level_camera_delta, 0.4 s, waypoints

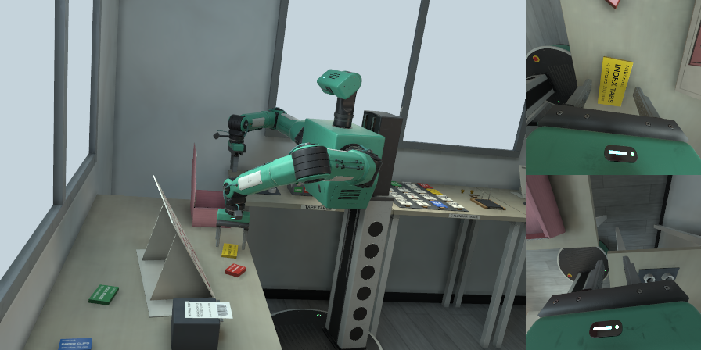R -65 591 2254, 1 100 0, -28 0 96, 36. L -30 708 1652, 0 100 0, -100 0 0, 79. Base. Camera 737, 3 26 97, 99 -12 0

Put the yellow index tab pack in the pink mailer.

R500500500 L500514500500500500500 B500500500
